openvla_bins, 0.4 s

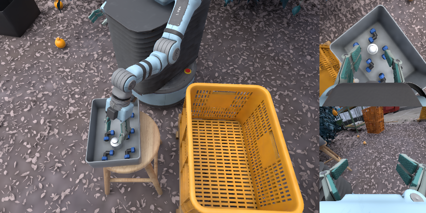R -382 -508 1202, -58 80 -16, -73 -43 53, 120. L -168 98 753, -24 78 58, -84 -47 28, 65. Camera 1247, 1 -53 -85

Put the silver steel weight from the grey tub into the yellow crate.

128 128 128 128 128 128 255 124 153 152 129 120 117 137
